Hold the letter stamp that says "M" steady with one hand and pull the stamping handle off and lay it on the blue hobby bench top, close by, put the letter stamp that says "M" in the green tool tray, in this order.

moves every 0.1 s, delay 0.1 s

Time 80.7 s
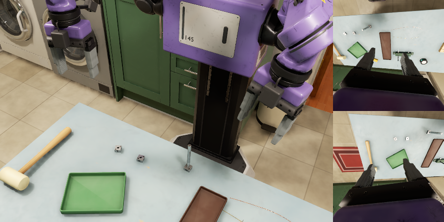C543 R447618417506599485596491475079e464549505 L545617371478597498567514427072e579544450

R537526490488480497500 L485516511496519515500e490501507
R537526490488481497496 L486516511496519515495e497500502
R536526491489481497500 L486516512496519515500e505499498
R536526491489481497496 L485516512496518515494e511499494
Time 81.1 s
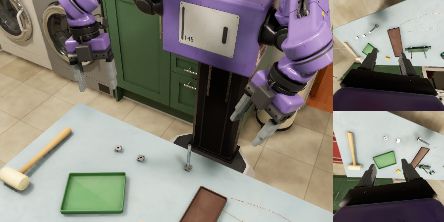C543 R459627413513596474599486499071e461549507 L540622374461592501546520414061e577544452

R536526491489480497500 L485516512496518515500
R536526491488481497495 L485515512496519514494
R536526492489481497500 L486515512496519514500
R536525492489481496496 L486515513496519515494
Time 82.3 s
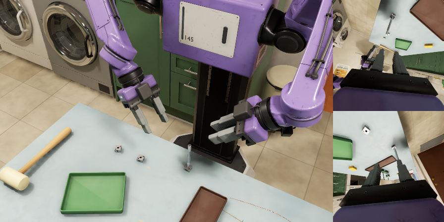C543 R496653405546579460574491567047e443567494 L526638387429564529474513404027e597551430

R528534493489481497500 L490526512497518515500
R522539494490482497500 L492534510496518514500e504531461
R515538495491485497500 L494536507497515512500e499530464
R509531497493489498500 L496532505497512509500
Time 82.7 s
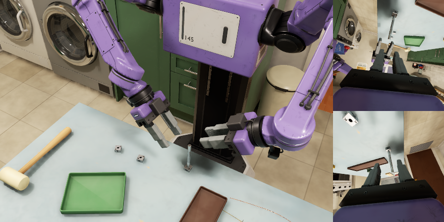C543 R505665403557573462558497582047e437581486 L523649391426553542453504412027e599561417

R504520498495493499500 L497521504498507506500
R502510500 L499511502
L500503501500501501500
hold
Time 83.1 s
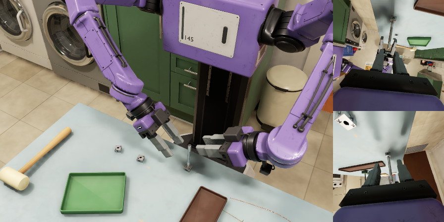C543 R506670402560571462553501585047e435588484 L522654392426550546447500415027e598565412

L500500500
hold
R501502499 L500501501
R507507496 L498505502
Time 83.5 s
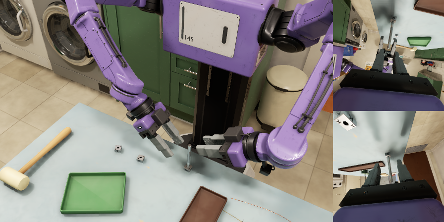C543 R506671402560571462553501585047e435588484 L522654392427550546447500415027e598566412

R513513492 L496510503
R519520488 L493515504
R522523485 L491519504
R521522486 L490521506
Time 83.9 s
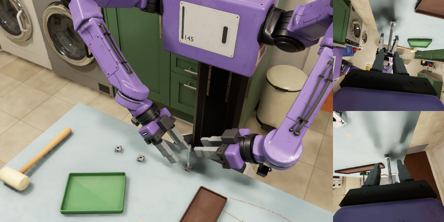C543 R511676399560571463553500585047e439592478 L520658393427550546447500415027e597568410

R518518489 L490521506
R514513492 L491520506e489510492
R510510495 L492517505
L494513504
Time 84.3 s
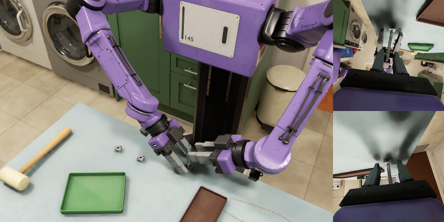C543 R517681395560571463553500585047e443596473 L517665395427550546447500415027e593572407

R502503499500500499460 L495509503
R501500500500500500460 L496507503
R500500500500500500471 L497506502
L498504501
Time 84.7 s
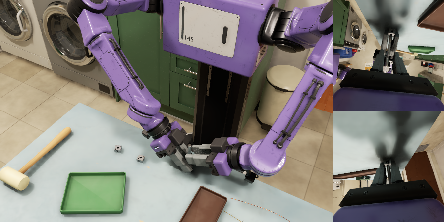C543 R517682395560571463553500585018e444596472 L516668396427550546447500415027e592573406

R500500500
hold
L500500500500500500473
hold
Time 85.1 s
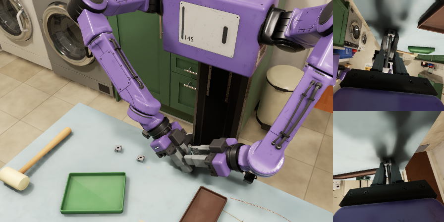C543 R517682395560571463553500585018e444596472 L515669396427550546447500415025e592574405

hold
L500500500
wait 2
L500496500
L500492500
L501488499
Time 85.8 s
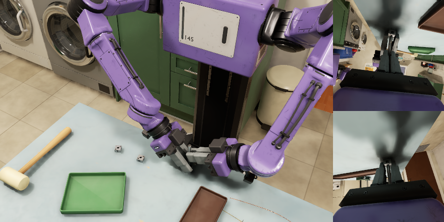C543 R517682395560571462553500585018e443596472 L515668396427550546447501415007e592573406

L503486498
L509485494
L515486491
L517487490
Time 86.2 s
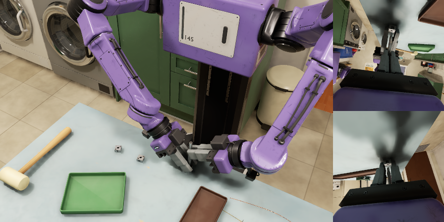C543 R517682395560571463553500585018e444596472 L517664395427550546447500415007e594571408

L515489492
L509493495
hold
L501499499
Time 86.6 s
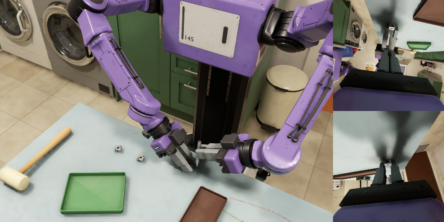C543 R517682395560571463553500585018e444596472 L522661392427550546447500415007e597569409

hold
hold
Le506502499
Le521510496
Le535518493
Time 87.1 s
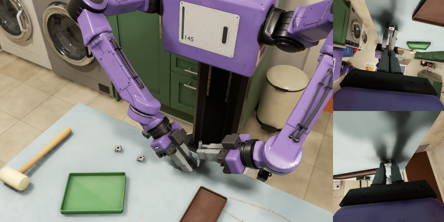C543 R517682395560571463553500585018e444596472 L522661392427550546447500415007e599570408

Le543525492
Le544529493
Le541532495
L500499500e538534496
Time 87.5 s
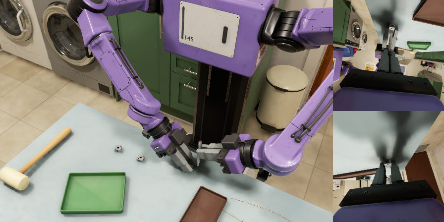C543 R517682395560571463553500585018e444596472 L522661392427550546447501415007e613579406

Le533535497
Le532536499
L500500500e527537499
Le524538500
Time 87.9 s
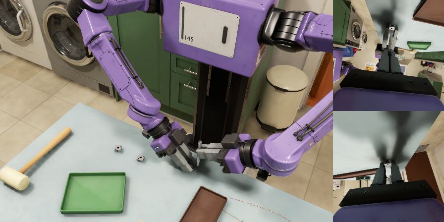C543 R517682395560571463553500585018e444596472 L522661392427550546447500415007e624591405

L504500498499500498500e519529502
L512500495496500494500e516513506
L519500492492500488500e511496508
L522501492490500484500e506483509
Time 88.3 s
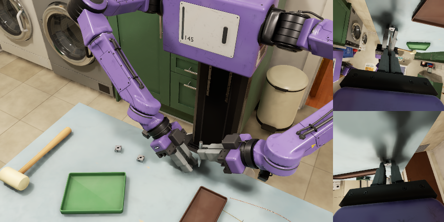C543 R517682395560571463553500585018e444596472 L524661391428554545447500415007e630598406

L521504493489500481500e500478507
L517507495488500480500e493473505
L513510496488500479500
L511511497488500479500
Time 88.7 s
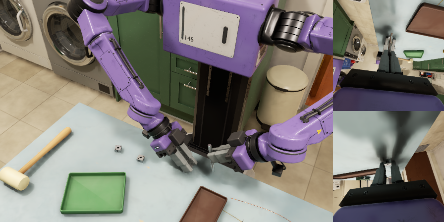C543 R517682395560571463553500585018e444596472 L530662389442573536447500415007e629590408

L510511497488500479500
L510511497487499479500
L510511497487499480500
L510510497487500480500
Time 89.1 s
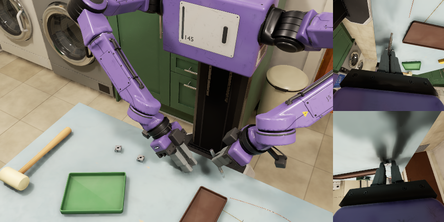C543 R517682395560571463553500585018e444596472 L534666388461589524448501415007e620578409

L510509497488500480500
L510509497488500479500
L510509497488500479500
L511509497488500479500
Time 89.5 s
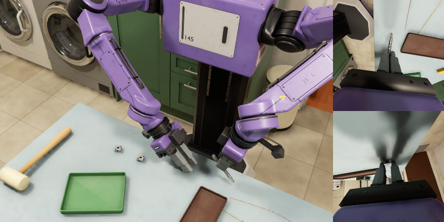C543 R517682395560571463553500585018e444596472 L537670387483598511448501414007e607567412

L511508497488499480500
L510507497488500480500
L510507498487500480500
L510507498488500480500
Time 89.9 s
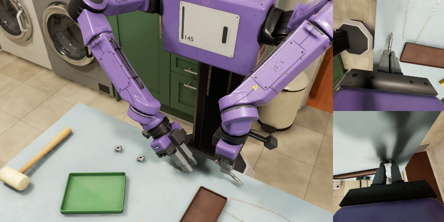C543 R517682395560571463553500585018e444596472 L541673385507600497449501414007e590560417

L510508498488500480500e448495516
L510510497488500480500e446501515
L508514497488500481500e446507514
L506519498490500483500e449513510
